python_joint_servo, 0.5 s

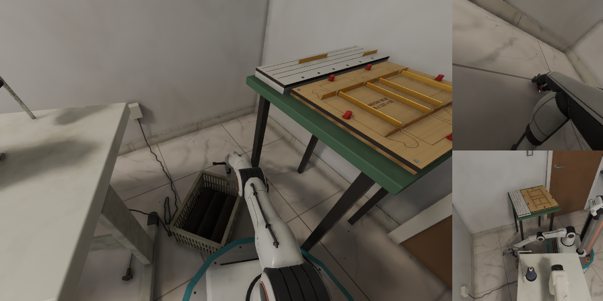R joints 0 97 35 -28 18 28, 861 -2 17, -5 1 -100, 98 -20 -5, 136, tips 24 -45 162, 34 181 160, 6 190 166, -21 178 161, -44 141 149. Torso joints 21. Base. Head -8 45. Camera 23 145 1090, 70 -10 -71, -14 -99 0
arm.servo_j([0.000, 1.692, 0.608, -0.493, 0.319, 0.489])
arm.gripper.move(0.136)
arm.move_thumb(0.024, -0.045, 0.162)
arm.move_index(0.034, 0.181, 0.160)
arm.move_middle(0.006, 0.190, 0.166)
arm.move_ring(-0.021, 0.178, 0.161)
arm.move_little(-0.044, 0.141, 0.149)
torso.move(0.021)
base.move(0.000, 0.000, 0.000)
head.move(-0.141, 0.786)

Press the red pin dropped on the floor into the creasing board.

arm.servo_j([-0.003, 1.641, 0.667, -0.475, 0.384, 0.468])
arm.move_thumb(0.024, -0.045, 0.161)
arm.move_middle(0.005, 0.190, 0.166)
arm.move_little(-0.046, 0.146, 0.147)
head.move(-0.143, 0.786)
